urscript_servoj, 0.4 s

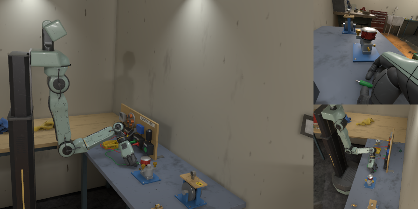R joints -3 1 112 -44 -97 106, 538 -131 -2, 45 -13 -88, -26 -97 1, 10, tips 23 36 128, 23 78 131, 8 52 89, -13 49 80. Torso joints 585. Base. Camera 2 -1784 830, 35 90 -24, 94 -35 7
servoj([-0.0589, 0.0096, 1.9611, -0.7744, -1.6925, 1.8471])
rq_move(232)
set_thumb([0.023, 0.036, 0.128])
set_index([0.023, 0.078, 0.131])
set_middle([0.008, 0.052, 0.089])
set_ring([-0.013, 0.049, 0.080])
set_torso([0.585])
set_base([0.000, 0.000, 0.0000])

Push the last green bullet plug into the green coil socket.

servoj([-0.0590, 0.0088, 1.9593, -0.7755, -1.6910, 1.8480])
rq_move(249)
set_thumb([0.022, 0.040, 0.128])
set_index([0.025, 0.070, 0.131])
set_ring([-0.013, 0.049, 0.079])
set_base([0.000, 0.000, 0.0001])
